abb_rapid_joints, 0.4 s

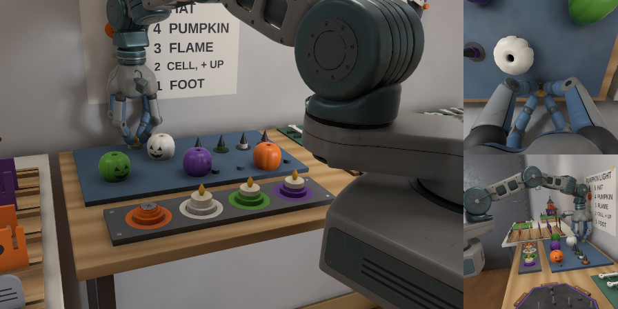R joints -36 37 65 49 0 66 -26, 722 96 40, 0 0 -100, 90 43 0, 20, tips 0 -19 158, 20 0 157, 0 20 158, -19 0 157. Torso joints 575. Camera -85 557 377, 67 -63 -38, -67 -74 4
MoveAbsJ [-36.4,36.7,64.8,49.3,-0.1,66.0,-25.5], vmax, fine, tool0;
g_MoveTo 20.1;
Set_thumb [0.0,-19.3,157.5];
Set_index [19.8,0.0,157.2];
Set_middle [0.0,19.8,157.8];
Set_ring [-19.5,0.0,157.1];
Set_torso [574.7];

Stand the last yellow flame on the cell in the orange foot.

g_MoveTo 7.1;
Set_thumb [0.0,-12.2,157.6];
Set_index [14.0,0.0,157.3];
Set_middle [0.0,11.7,157.4];
Set_ring [-13.7,0.0,157.2];
